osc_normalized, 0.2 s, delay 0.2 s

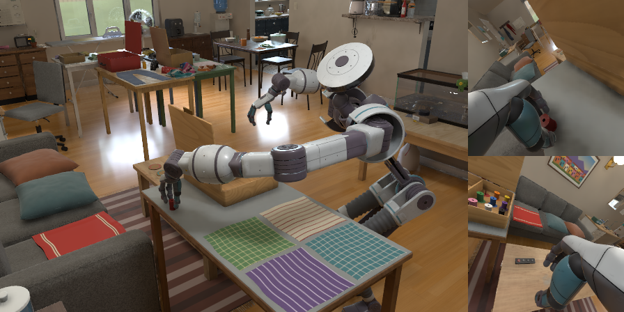R 453 -525 140, 0 0 -100, 100 0 0, 59, tips 21 18 153, 30 97 155, 6 97 155. L 940 147 39, 1 1 -100, -49 87 0, 44, tips 21 -26 153, 30 -90 155, 6 -91 154. Base. Camera 804 1726 915, -8 -91 -40, -100 10 -3

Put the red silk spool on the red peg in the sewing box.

[0.000, 0.000, 0.000, 0.000, 0.000, 0.000, 0.01, 0.000, 0.000, 0.000, 0.000, 0.000, 0.000, 0.000, 0.000, 0.000, 0.000, 0.000, 0.000, 0.000, 0.000, 0.000, 0.60, 0.001, -0.039, 0.000, 0.000, 0.015, 0.000, 0.000, 0.016, 0.000, 0.000, 0.000, 0.000]
